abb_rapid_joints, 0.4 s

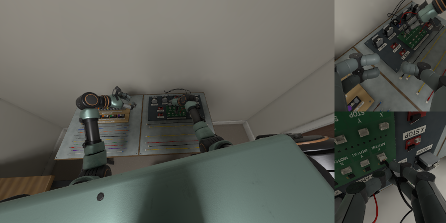R joints 14 -1 72 21 -58 -79, 603 -156 68, 47 32 -82, 20 87 45, 0, tips 0 -5 147, 12 6 148, -12 2 148. L joints 12 3 105 43 -88 40, 551 102 268, 37 -64 -67, -87 -50 0, 30, tips 0 24 130, 12 -23 131, -12 -23 130. Torso joints 889. Base. Camera 119 -15 812, 50 -11 -86, -22 -98 0
T_ROB_R: MoveAbsJ [14.2,-0.9,71.8,21.3,-57.8,-78.5], vmax, fine, tool0;
T_ROB_R: g_MoveTo 0.0;
T_ROB_R: Set_thumb [0.0,-4.9,146.8];
T_ROB_R: Set_index [11.5,6.2,147.9];
T_ROB_R: Set_middle [-11.5,2.4,147.7];
T_ROB_L: MoveAbsJ [12.1,3.2,104.9,43.1,-87.6,40.0], vmax, fine, tool0;
T_ROB_L: g_MoveTo 29.8;
T_ROB_L: Set_thumb [0.0,24.0,129.8];
T_ROB_L: Set_index [11.5,-22.8,130.7];
T_ROB_L: Set_middle [-11.5,-22.9,130.4];
Set_torso [888.7];
Set_base [0.0,0.0,0.0];

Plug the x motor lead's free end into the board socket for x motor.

T_ROB_R: MoveAbsJ [14.2,-0.8,72.1,21.2,-58.2,-78.4], vmax, fine, tool0;
T_ROB_R: g_MoveTo 0.3;
T_ROB_R: Set_thumb [0.0,4.1,142.8];
T_ROB_R: Set_index [11.5,-0.2,145.3];
T_ROB_R: Set_middle [-11.5,-4.6,144.7];
T_ROB_L: MoveAbsJ [12.2,3.2,104.8,43.1,-87.6,40.0], vmax, fine, tool0;
T_ROB_L: Set_thumb [0.0,23.8,130.3];
T_ROB_L: Set_index [11.5,-22.8,131.1];
T_ROB_L: Set_middle [-11.5,-23.3,130.5];
Set_base [0.0,-0.1,0.0];
